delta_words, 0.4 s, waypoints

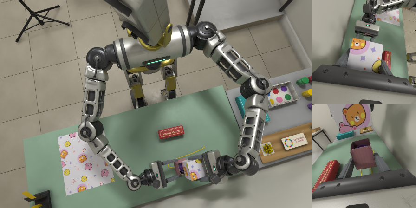R 95 849 -115, 93 29 23, 24 0 -97, 59. L 154 744 -101, -67 73 -17, -25 0 97, 69. Base. Camera 940, 0 97 22, 100 0 0

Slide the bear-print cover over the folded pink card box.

R left 2 up 2 ccw 1 close 5 L left 2 up 2 tipaway 0 close 5 B513501533
